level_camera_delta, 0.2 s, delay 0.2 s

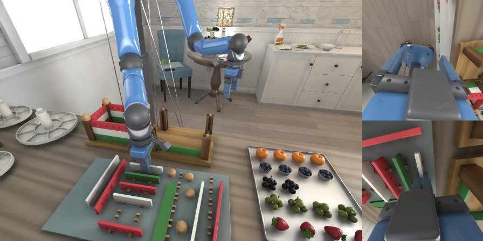R -132 504 428, 0 100 -1, 17 1 99, 7. L 240 375 790, 0 100 0, -55 0 -83, 94. Base. Camera 539, 0 57 82, 100 1 0

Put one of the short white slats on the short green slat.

R506475503500497500493 B500500500
